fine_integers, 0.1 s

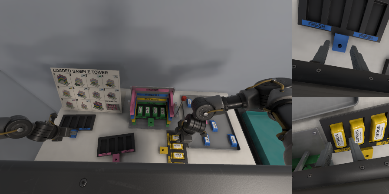R 329 -183 56, 0 13 -99, -100 2 0, 40. L 341 461 49, 26 0 -96, 2 -100 1, 50. Base. Head 1 56. Camera 121 1 771, 56 1 -83, 2 -100 0
32921,-18320,5569,-21344,21697,1424,4015,34060,46086,4932,31063,341,4146,4958,0,0,0,169,9758

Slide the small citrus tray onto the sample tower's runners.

30719,-15995,6604,-22031,21524,936,5015,34068,46101,4930,31060,343,4145,4958,4,-1,0,165,9756
